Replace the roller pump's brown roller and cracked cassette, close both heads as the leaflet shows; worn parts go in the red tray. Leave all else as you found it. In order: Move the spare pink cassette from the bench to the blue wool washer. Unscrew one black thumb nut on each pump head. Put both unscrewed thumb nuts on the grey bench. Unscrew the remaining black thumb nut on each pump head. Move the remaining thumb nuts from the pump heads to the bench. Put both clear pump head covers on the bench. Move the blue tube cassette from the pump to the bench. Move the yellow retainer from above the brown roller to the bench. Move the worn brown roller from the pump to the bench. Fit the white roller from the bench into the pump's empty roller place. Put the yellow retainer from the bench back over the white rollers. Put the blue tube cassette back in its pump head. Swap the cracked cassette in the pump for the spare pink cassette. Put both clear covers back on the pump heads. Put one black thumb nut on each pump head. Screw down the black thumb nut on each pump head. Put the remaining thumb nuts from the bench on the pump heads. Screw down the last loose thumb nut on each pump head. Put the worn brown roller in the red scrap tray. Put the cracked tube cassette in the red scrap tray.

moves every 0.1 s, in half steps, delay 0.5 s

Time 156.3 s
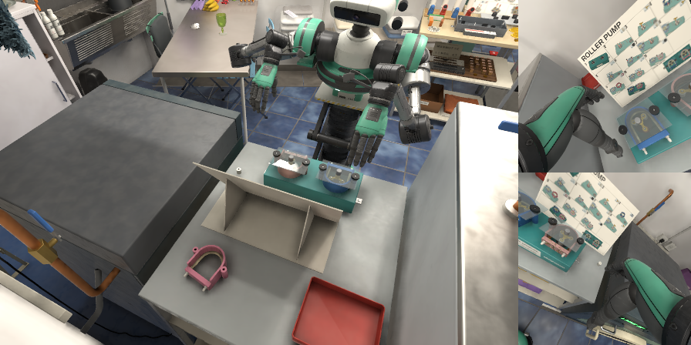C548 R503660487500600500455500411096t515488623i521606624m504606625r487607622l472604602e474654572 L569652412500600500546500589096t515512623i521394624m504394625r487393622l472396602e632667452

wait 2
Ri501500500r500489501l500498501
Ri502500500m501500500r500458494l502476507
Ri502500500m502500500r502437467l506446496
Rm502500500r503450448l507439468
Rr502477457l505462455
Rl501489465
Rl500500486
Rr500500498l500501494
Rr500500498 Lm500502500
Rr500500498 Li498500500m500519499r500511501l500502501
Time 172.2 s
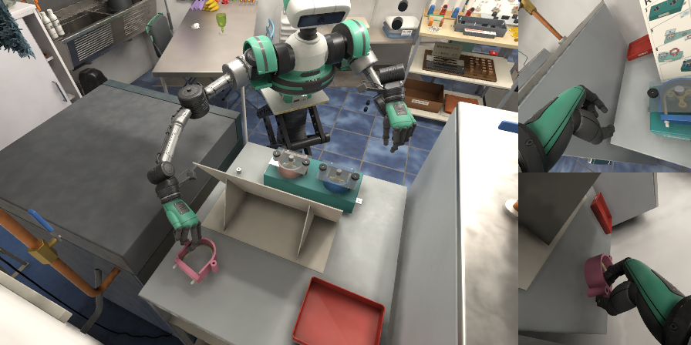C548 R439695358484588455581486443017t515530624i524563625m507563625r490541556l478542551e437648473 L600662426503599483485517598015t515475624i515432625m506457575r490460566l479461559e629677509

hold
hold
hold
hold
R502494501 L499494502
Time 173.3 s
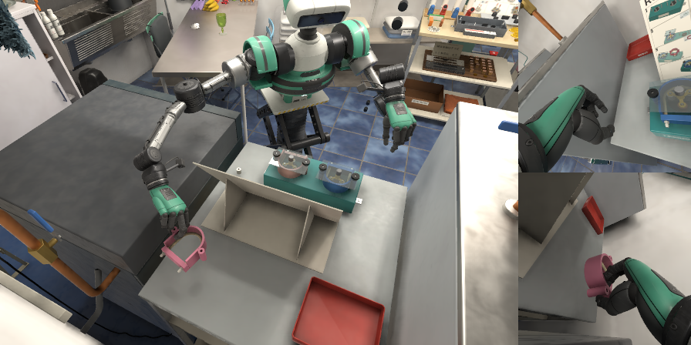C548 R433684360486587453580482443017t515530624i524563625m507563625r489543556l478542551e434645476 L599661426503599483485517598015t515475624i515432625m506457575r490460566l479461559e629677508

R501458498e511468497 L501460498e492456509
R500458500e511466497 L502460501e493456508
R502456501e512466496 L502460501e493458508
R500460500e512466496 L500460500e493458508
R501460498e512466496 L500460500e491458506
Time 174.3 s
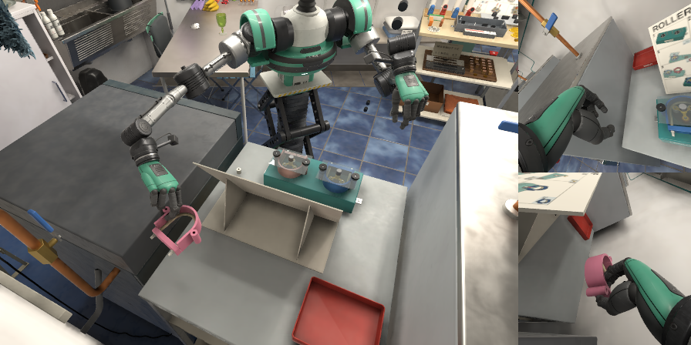C548 R433660361486587453580481443016t515531623i524562625m506562625r489543556l478542551e439629475 L599638426503598483486517597015t515475624i515432625m506457575r490460566l479461559e624655511

Re509496496 Le493494503
R500502500
hold
R500496500500500500500
L500496500
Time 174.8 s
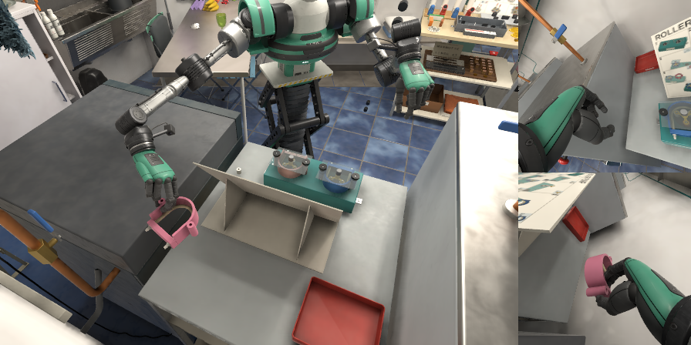C548 R433651361486587453580482443016t515531623i524562625m506562625r489543556l478542551e442621473 L599629426503599483486517597015t515475624i515432625m506457575r490460566l479461559e622644513

B500500497
B502502487
B505505472
L500500500 B507507456
B509508444
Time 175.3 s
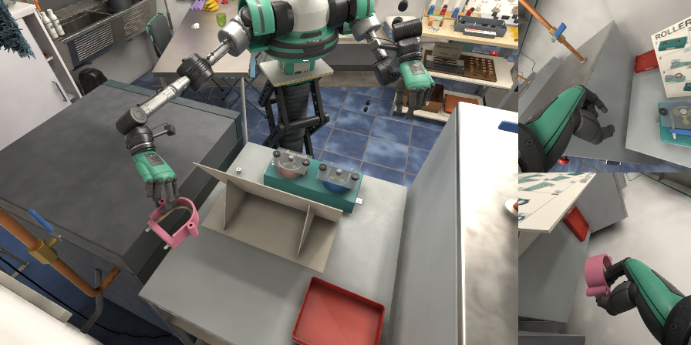C548 R433652360486587453580482443016t515531623i524562625m506562625r489543556l478542551e444620473 L600629426503599484485516598015t515475624i515432625m506457575r490460566l479461559e621644514

R500496500t503515496m500494498 B511509435
B512510429
B512511426
B512511427
B511510432
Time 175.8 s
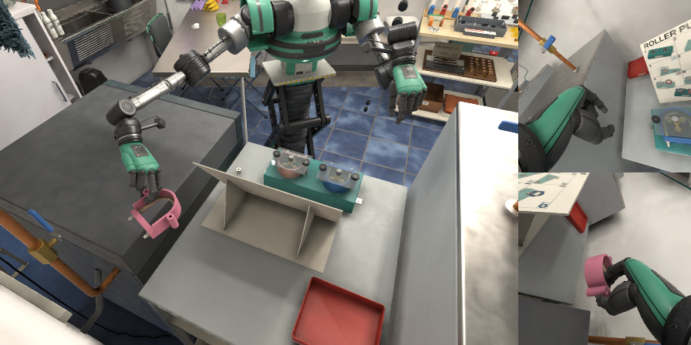C548 R418652370481587455574482435016t515531623i524562625m506562625r489543556l478542551e440620480 L590629419501599484495516599015t515475624i515432625m506457575r490460566l479461559e620644506

B509509440
B507507451
B506505465
B503503481
hold
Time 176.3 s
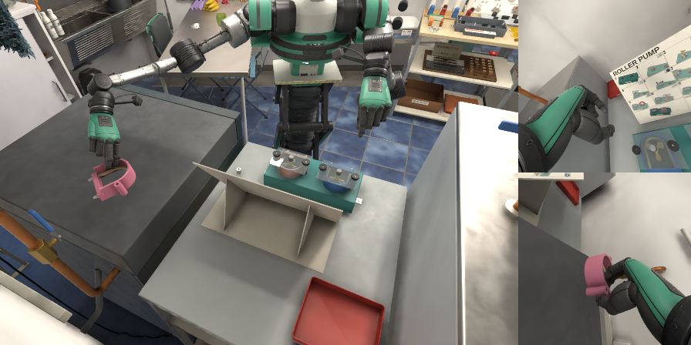C548 R382652403471587461555482419016t515531624i524562625m507562625r489543556l478542551e432620502 L561629406497599484520516596015t515475624i515432625m506457575r490460566l479461559e613644483

R502498501 B500500498
B501501497
B501501496
B501501495
B501501493
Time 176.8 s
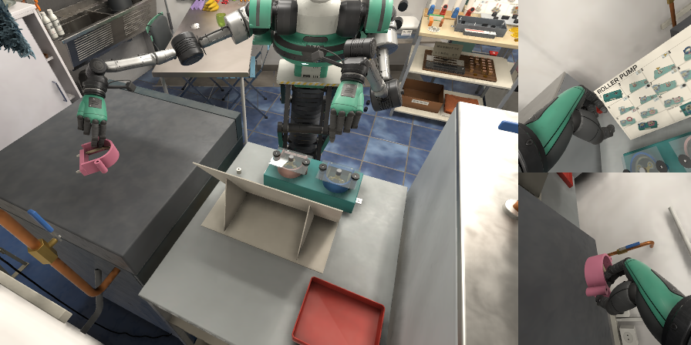C548 R367652423466587465544482412016t515531624i524562625m507562625r489543556l478542551e430620517 L545629402495599485533516593015t515475624i515432625m506457575r490460566l479461559e606644470

B501501491
B502501490
B502502489
B502502487
B502502486
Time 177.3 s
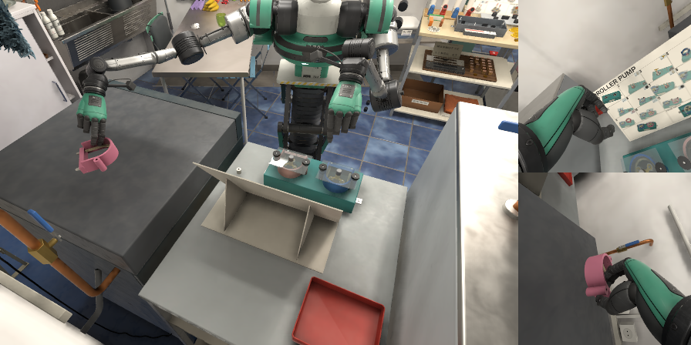C548 R366652426465587466543482411016t515531624i524562625m507562625r489543556l478542551e430620519 L543629402494599484534516592015t515475624i515432625m506457575r490460566l479461559e605644469

B502502485
B502503484
B503503483
B503503483
Rt504514496i498491497m499493497 B503502483
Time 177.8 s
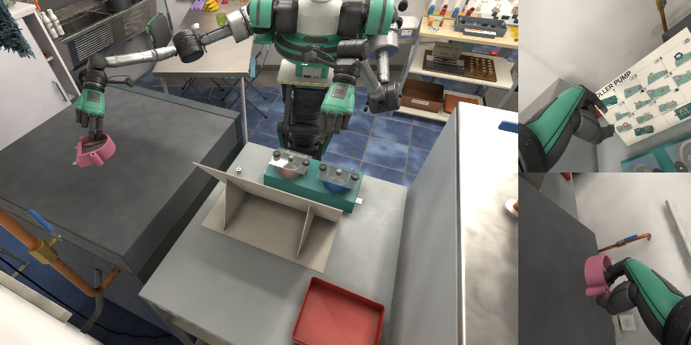C548 R362652432464587467539482410016t515531624i524562625m507562625r489543556l478542551e429620523 L538629402494599485538516591015t515475624i515432625m506457575r490460566l479461559e603644466

B503503482
B503503482
B502503482
B503502482
B503503482
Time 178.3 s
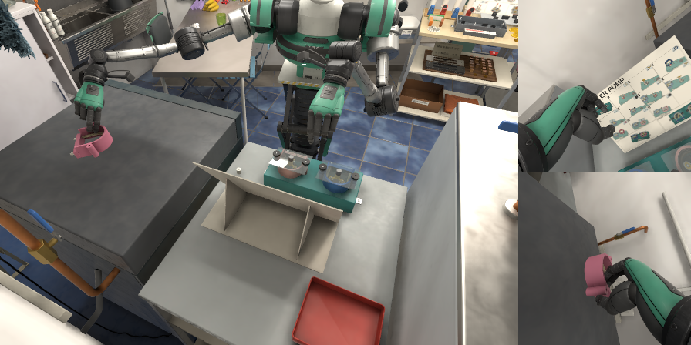C548 R357652442462587469533482407016t515531624i524562625m507562625r489543556l478542551e430620528 L531629401493599485544516588015t515475624i515432625m506457575r490460566l479461559e599644461

Rt501515496 B503503482
B502503483
B503502483
B502502484
B502502485
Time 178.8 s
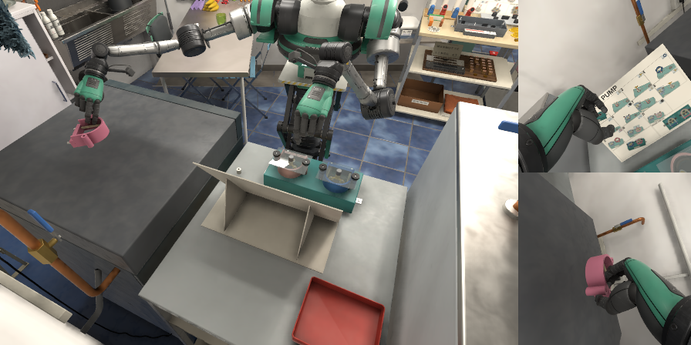C548 R352651454460587472527482405016t517531624i524562625m506561625r489543556l478542551e430620535 L523629401492599486549517585015t515475624i515432625m506457575r490460566l479461559e595644457

B502502487
B503502487
B502502488
B501502490
B501502492
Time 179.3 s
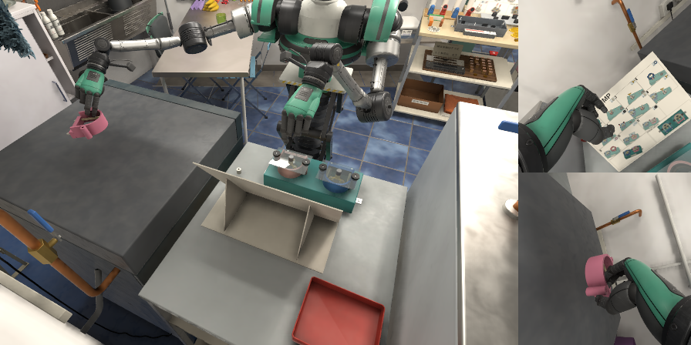C548 R348652465458587475521482404016t516531624i524562625m506561625r489543556l478542551e431620541 L515629402491599486555516582015t515475624i515432625m506457575r490460566l479461559e590644452

B501501492
B501501494
B501501496
B501500497
hold
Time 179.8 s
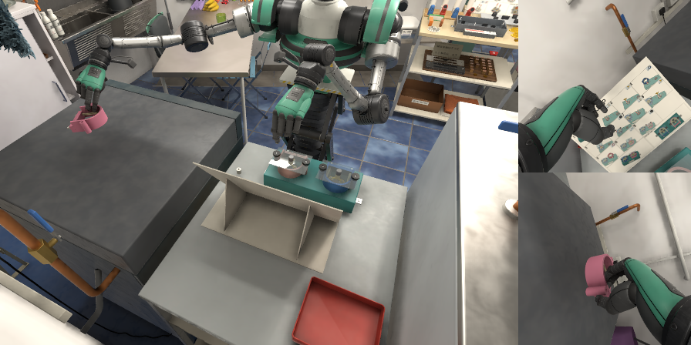C548 R346652472457587476517482403016t516531624i524562625m506561625r489543556l478542551e432620545 L510629402491599487558516580015t515475624i515432625m506457575r490460566l479461559e587644450

hold
hold
hold
hold
Rt501515495
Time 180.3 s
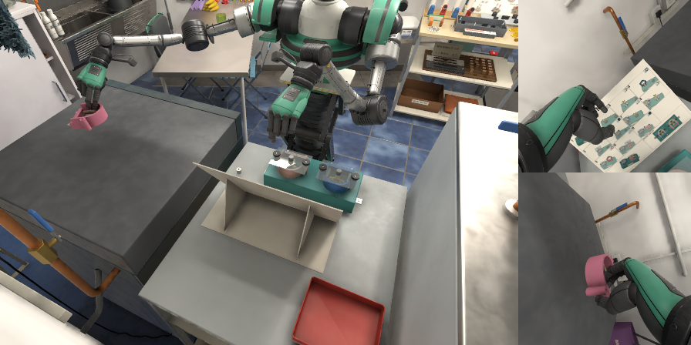C548 R345652476457587477515482403016t516531624i524562625m506561625r489543556l478542551e432620547 L508629402490599487560516579015t515475624i515432625m506457575r490460566l479461559e586644448

hold
hold
hold
hold
hold
hold
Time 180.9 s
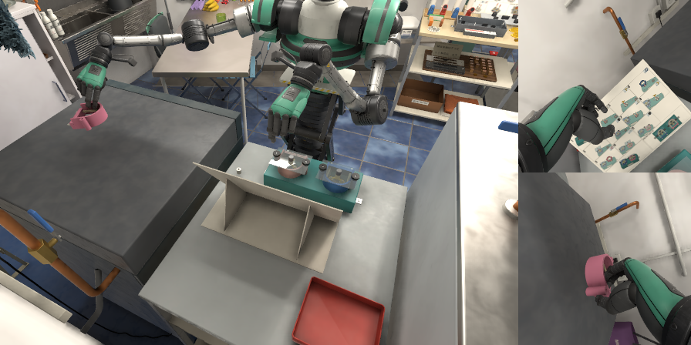C548 R345652476457587477515482403016t515531624i524562625m506561625r489543556l478542551e432620547 L508629402490599487559517579015t515475624i515432625m506457575r490460566l479461559e586644448

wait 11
R526502495500508500500 L524514503501504498500e536504494
R556506489502516501500 L551532505502506497500e566516496
R585510484502520501500 L575546508504508498500e580530507
R600508479499524502500 L587552511505512496500
R607510474499526502500 L592554511505512496500
R608512472500526500500 L590556510505512496500
R606512471500526500500 L589558507506512494500
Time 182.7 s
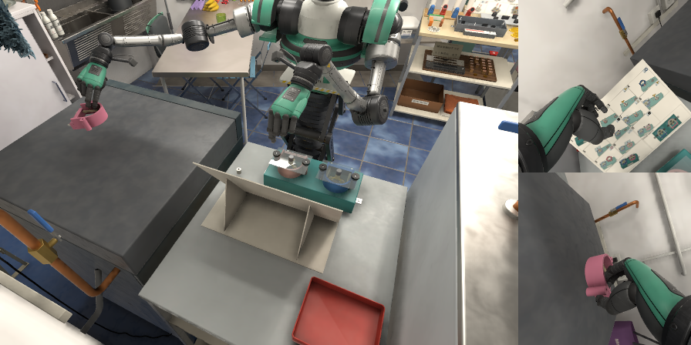C548 R346652475456587478513482402016t515531624i523562625m506562625r489543556l478542551e432622550 L509630403491599487560516578015t515475624i515432625m506456575r490460566l479461559e588644448

R605510473500526500500 L589558507506512494500
R603510473500528500500 L590558510506512494500
R602508475499528502500 L590558510506512494500
R602506475501528503500 L590556510506512494500
R602508475501526503500 L588556509504512493500
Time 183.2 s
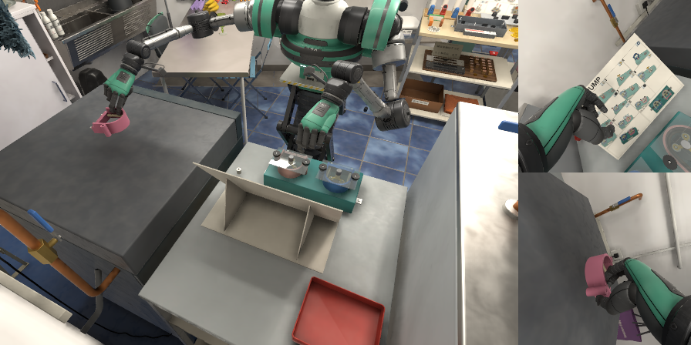C548 R370654470450586489493483402016t515531624i523562625m506562625r489543556l478542551e434618573 L531644405492599491568512572015t515475624i515432625m506456575r490460566l479461559e610653453

R600506474501526503500 L585556510503512495500
R600508474501528503500 L579552508505510496500
R601508472501528503500t501514496 L563540508505508496500
R601510472503526502500 L544528505e519502530
R593518474503524502500 L522514502501502498500
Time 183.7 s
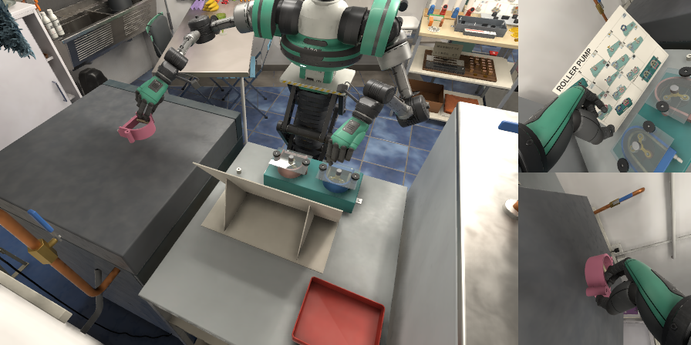C548 R398657464447585502469483406016t515531624i523562625m506562625r489543556l478542551e435625570 L555660408496600496576505565015t515475624i515432625m506456575r490460566l479461559e633657466

R579530478502520501500 L507506500
R551536486502514501500
R522536495
R504524500
hold
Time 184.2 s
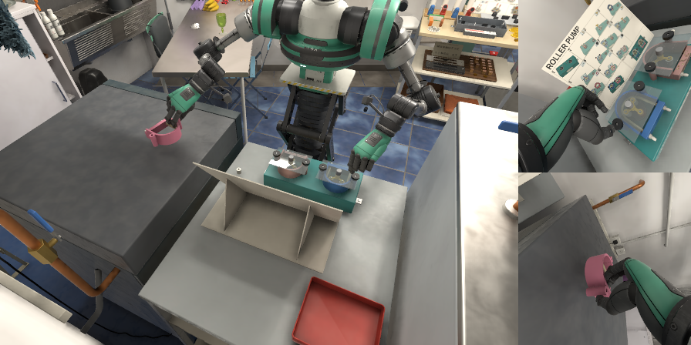C548 R424659458447584514448482417016t515531624i523562625m506562625r489543556l478542551e442643551 L573671410499600499581501559015t515475624i515432625m506456575r490460566l479461559e646657479

hold
hold
R501500498
R500504500499500502500 L500498500
R500508500
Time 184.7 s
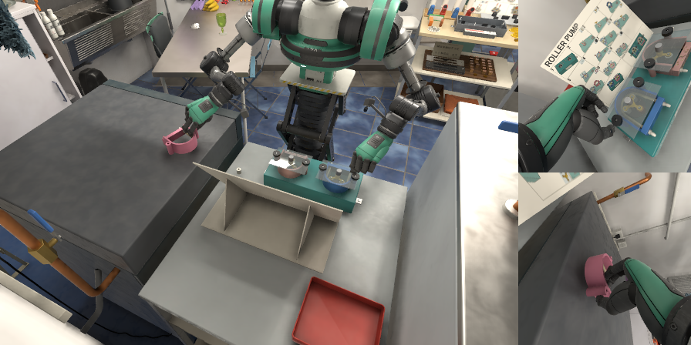C548 R436667455449583521440482422016t514531624i523562625m506562625r489543556l478542551e448650542 L574672410500600500581500559015t515475624i515432625m506456575r490460566l479461559e646657480

R500510500
R500510500
R502510501
R502510501
R500510500
